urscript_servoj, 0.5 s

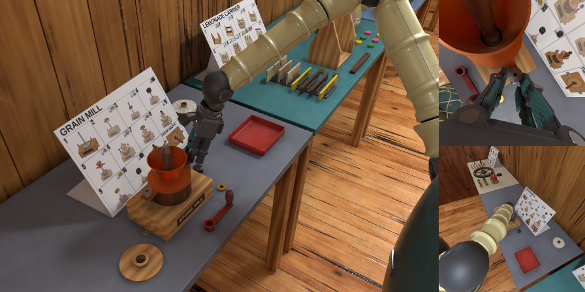R joints 143 34 30 110 -59 -43 18, 755 -201 147, 27 14 -95, 48 -88 0, 25. Torso joints 558. Base. Camera 397 615 903, 25 -73 -63, -95 -33 0
servoj([2.5015, 0.5945, 0.5255, 1.9231, -1.0303, -0.7490, 0.3123])
rq_move(198)
set_torso([0.558])
set_base([0.000, 0.000, 0.0000])

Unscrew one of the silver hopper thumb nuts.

servoj([2.2736, 0.7731, 0.8071, 1.7624, -0.9081, -1.0283, -0.6923])
rq_move(254)
set_base([0.000, 0.000, 0.0005])
